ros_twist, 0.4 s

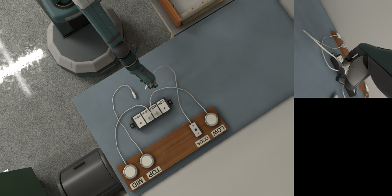R 676 97 74, 33 -12 -93, 89 35 28, 2, tips 18 34 106, 19 57 108, 7 45 62. Camera 898 -62 1394, -13 9 -99, 55 83 0

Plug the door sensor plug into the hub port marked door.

twist: {linear: {x: 0.019, y: -0.099, z: 0.023}, angular: {x: 0.50, y: -0.03, z: -0.54}}
gripper: {position: 0.000}
thumb: {thumb_x: 0.000, thumb_y: 0.000, thumb_z: 0.000}
index: {index_x: 0.000, index_y: 0.000, index_z: 0.000}
middle: {middle_x: 0.000, middle_y: 0.000, middle_z: 0.000}
